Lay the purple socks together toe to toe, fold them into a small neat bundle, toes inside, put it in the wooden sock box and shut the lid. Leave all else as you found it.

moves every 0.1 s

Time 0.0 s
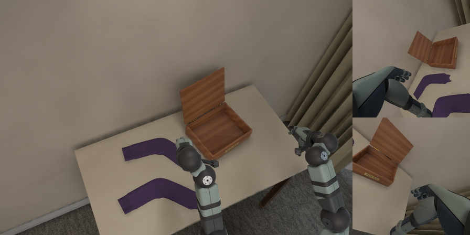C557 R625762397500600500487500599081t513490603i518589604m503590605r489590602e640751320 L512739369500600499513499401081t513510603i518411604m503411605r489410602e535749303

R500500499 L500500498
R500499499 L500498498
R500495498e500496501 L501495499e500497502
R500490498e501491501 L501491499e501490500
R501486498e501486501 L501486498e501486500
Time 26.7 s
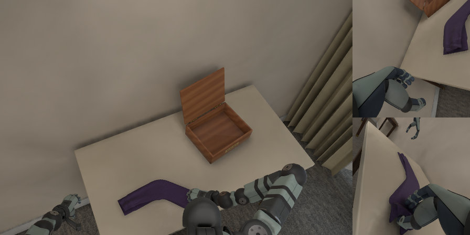C557 R525838360481598509411479540028t512508605i518549606m503549605r490549602e613755359 L402813340499600500489500401045t513490604i517432605m504432605r489432602e399714266

R499506501503500506500t500509500i500494500m500495500r500495500
R499506502503500506500t501509500i500494499m500495500r500495500
R498507502504500507500t501508500i500493498m500495500r500495500
R498507502504500507500t501508500m500495500r500495500
R499507502t500507500m500495500r500495500
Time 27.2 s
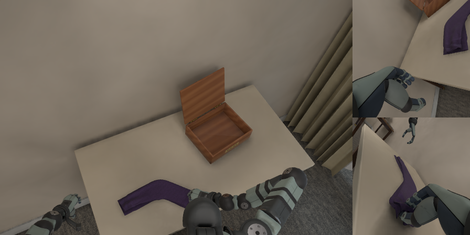C557 R523838360471595513413468538009t513519604i518539604m503542606r490542602e615759357 L402813340499600500489500401045t513490604i517432605m504432605r489432602e399714266

R499507502t500506501m500496500
Rt500505501
R500506500t500505501
Rt500506498m500497498
R499503500500499500500t501520492i498489495m501492495
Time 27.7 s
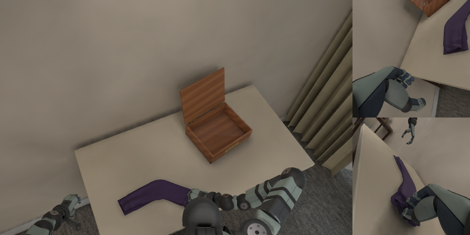C557 R522838361469594514414466538001t513527605i518541605m503540606r490538602e614760357 L402813340499600500489500401045t513490604i517432605m504432605r489432602e399714266

R496498500500497499500t503532484i497480490m502488493
R489487500499494498500t505537480i496478488m502487492
R481474500498490497500
R475467500498487495500t505537479i496478487
R469466500498484493500
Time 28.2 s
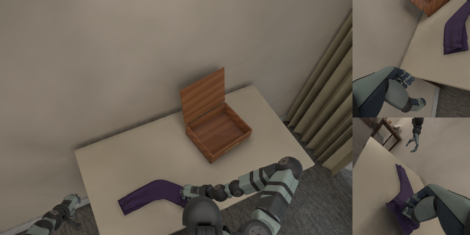C557 R513827361474596506406473523000t514528604i518540605m503539606r490538602e609750363 L402813340499600500489500401045t513490604i517432605m504432605r489432602e399714266

R464469501499483492500t505537479
R461475501499482492500e450464520
R457482500499482492500e445472516
R455489500500482492500t504537479i496477486e439479513
R454498500501481492500e437487509
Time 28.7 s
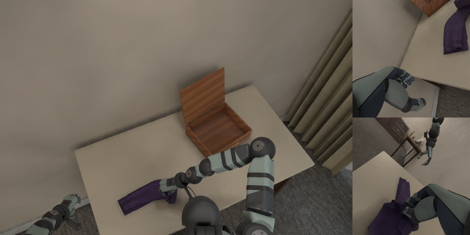C557 R490817361489599499401489489000t514528604i518541605m504539606r490538602e580732372 L402813340499600500489500401045t513490604i517432605m504432605r489432602e399714266

R454507500501481492500e436497505
R457515500502481492500e438508501
R460522500503482493500e439513496
R465527499503483494500e442518492
R470530499503484494500e449522489
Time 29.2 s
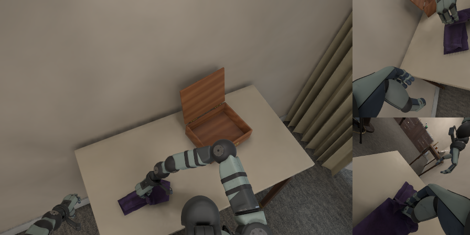C557 R468829361503600502410504456000t514529604i518541605m504539606r490538602e547735371 L401813340499600500489500401045t513490604i517432605m504432605r489432602e399714266

R477528499503487495500
R486520500503491497500
R493511500502495499500
hold
hold
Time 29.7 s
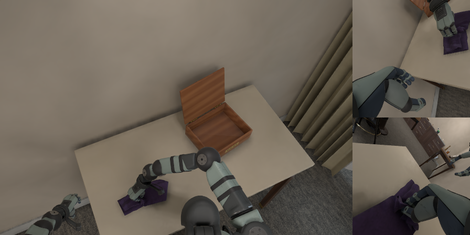C557 R462837361508600505416509446000t514529604i518541605m504539606r490538602e533742367 L402813340499600500489500401045t513490604i517432605m504432605r489432602e399714266

R501500500500500500500 L501499499
hold
hold
R501499499t504536480
R500499499t502529486i497484491m501494495r499505501
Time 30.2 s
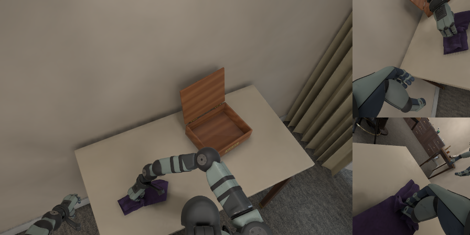C557 R462837361508600505416509446000t514529604i518541605m504539606r490538602e533742367 L401813340500600500489500401045t513490604i517432605m504432605r489432602e399714266

R500498499t499508497i499503499m500510499r498518502
R500498498t498487501i500519501m499522500r499524501
R499498498t498482501i500520500m498521500r501520499
R499497498t499480501i499521499m498515500
R500493499t500491500i499510499m499509499r501506499
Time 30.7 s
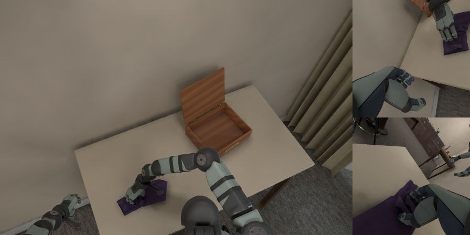C557 R461836360508600505416509446038t513513605i518565605m503563605r489564603e533742366 L401813340500600500489500401045t513490604i517432605m504432605r489432602e399714266

R500487498m500504500
R501481499t500501500m500502500
R504478501500500501500t500501500
R512476508498503504500
R521477515496505507500
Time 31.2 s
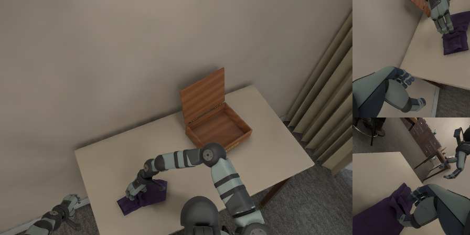C557 R464825362504600503415505448040t513513604i517566605m503566605r489566603e537735368 L401813340500600500489500401045t513490604i517432605m504432605r489432602e399714266

R532487523494508511500
R539499528493509512500e556514516
R542508528495507509500e550518511
R540511525497503505500
R531510519499501502500
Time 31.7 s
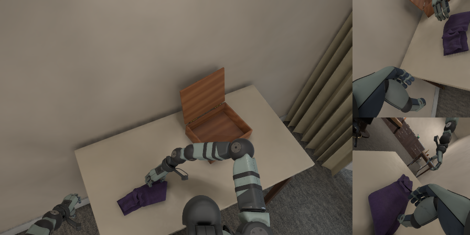C557 R483826377488599495410487459040t513513604i517566605m503566605r489566603e563739375 L402813340499600500489500401045t513490604i517432605m504432605r489432602e400714266

R522508513
R512504506
hold
hold
hold
R502502499500501500500
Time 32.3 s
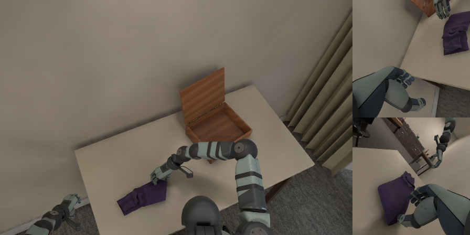C557 R487828380488599495410487459040t513513604i517566605m503566605r489566603e567740375 L401813340500600500489500401045t513490604i517432605m504432605r489432602e399714266

R503507497500502500500
R505514493500503500500
R506520491500505500500
R506521491500505501500
R505517493500504501500
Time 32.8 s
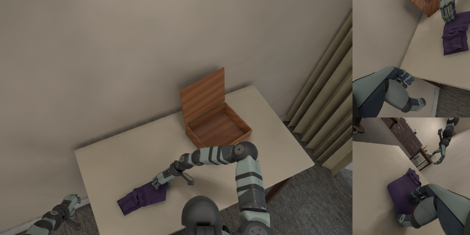C557 R489837376488599495407487466040t513513604i517566605m503566605r489566603e569745375 L402813340500600500489500401045t513490604i517432605m504432605r489432602e399714266

R503511495
R501506497500501500500
R501505498i500499500
R502504498
R502503498
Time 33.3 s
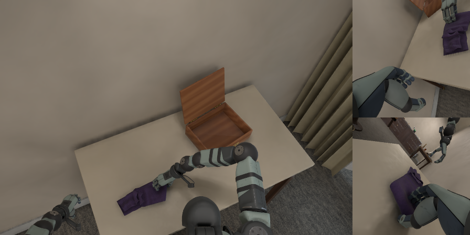C557 R490839376487599496407487467040t512512604i517566605m503565605r489566603e569747375 L402813340499600500489500401045t513490604i517432605m504432605r489432602e399714266

Ri501500501
hold
hold
R501503498t500502500i500498500m500500501r500498500
R499503498t500505500i500495499m500496500r500495500
R498503497i500494500m500495500r500494500
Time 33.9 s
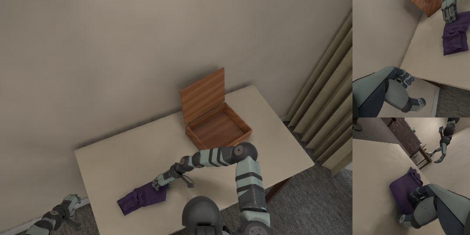C557 R489839375487599496407487467037t512514604i518563605m503563605r489563603e569747375 L402813340499600500489500401045t513490604i517432605m504432605r489432602e399714266

Rt500505500i500495500m500495500r500494500
R499503498t500504500i500495500m500496500r500494500
R499503498t500504500i500494500m500496500r500494500
R499503497t500504500i500495500m500496500r500494500
R499503498t500505500i500495500m500496501r500494500
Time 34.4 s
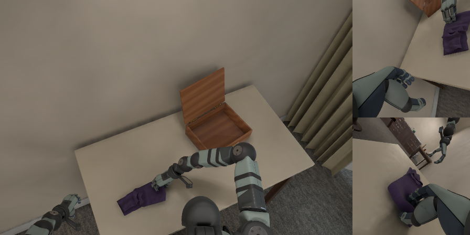C557 R487839375487599496407486467025t512519604i517557605m503557605r489554603e567747375 L402813340499600500489500401045t513490604i517432605m504432605r489432602e399714266

R500503498t500505500i500494500m500496501r500494500
R500504498499500501500t500505500i500495500m500496501r500494499
R500504498499500502500t500505500i500494500m500495500r500494499
R501504498499500502500t501506500i500494500m500495500r500494500
R501504498498500503500t501506500i500494500m500495500r500495500
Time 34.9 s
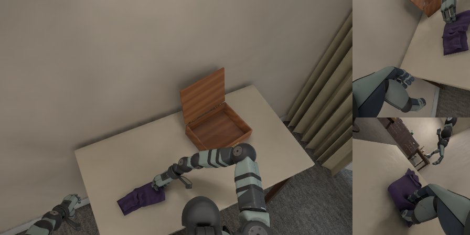C557 R486838374482598494407481467012t512524605i517549606m503549605r489544602e568749375 L402813340499600500489500401045t513490604i517432605m504432605r489432602e399714266

R501504498498500504500t501507499i500493499m500495500r500495500
R500505498498500505500t501508499i500492499m500495500r500494500
R500505498498500505500t501504499i500492498m500495500r500496500
R502505498498500504500i500493498m500495500
R502505498498499503500i500498499m500494499
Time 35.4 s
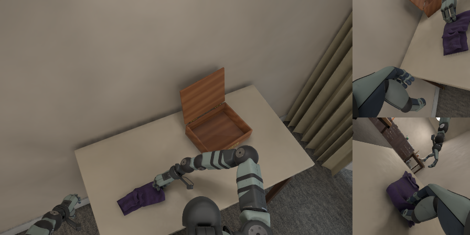C557 R485838374473596491410472468007t511524605i518544606m503545606r489539602e571752375 L402813340499600500489500401045t513490604i517432605m504432605r489432602e399714266

R502506499499499502500t501506499i500498499m500498499
R501505498t503520494i499490496m501495497
R498500496500500499500t504533486i498482492m501491495
R493492494500499497500t506540478i498476487m501488493
R486480491501498496500
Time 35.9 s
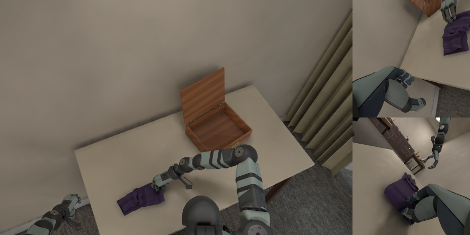C557 R483836372475596490410473467003t512528605i518543606m505544605r489539603e570752375 L402813340499600500489500401045t513490604i517432605m504432605r489432602e399714266

R478470488502497495500
R472469484503497493500
R467473482503497492500i498477487
R463481480503496492500e460486494
R461491479503496492500t506539478m497487493e456494491
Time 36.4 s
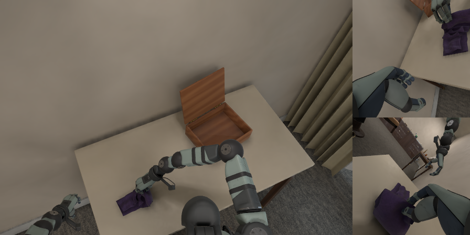C557 R466823363489599495409488460003t512528605i518542605m507544605r489539603e554739373 L401813340499600500489500401045t513490604i517432605m504432605r489432602e399714266

R461502479503496492500e451500487
R463510479504496493500e449505483
R467519481504496493500i497476487m502486493
R473523484504497493500
R481520489503498495500
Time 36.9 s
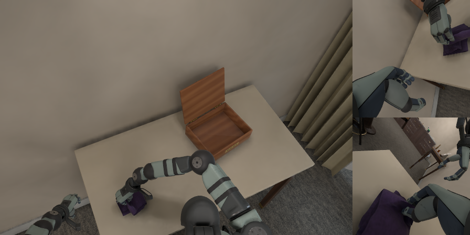C557 R448832353503600501412503453003t512528605i518542605m503544606r489538602e528742364 L401813340500600500489500401045t513490604i517432605m504432605r489432602e399714266

R489514493502498498500t507540477
R497507497501499499500m502486492
hold
hold
R501500499
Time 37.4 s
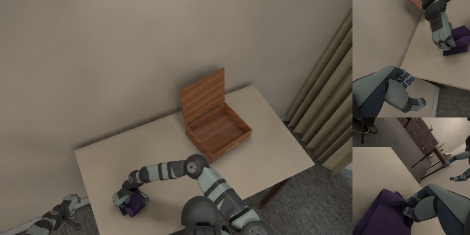C557 R446834352505600502412505453003t512528605i518542605m503544606r489538602e523745361 L402813340499600500489500401045t513490604i517432605m504432605r489432602e399714266

hold
hold
R501499499t505534483i498482491m501491495r500504501
Rt502513495i499501499m500506499r499516502
R500498499t501490500i500520501m501519500r499526501
Rt501483500i500523500m501517500r500522500
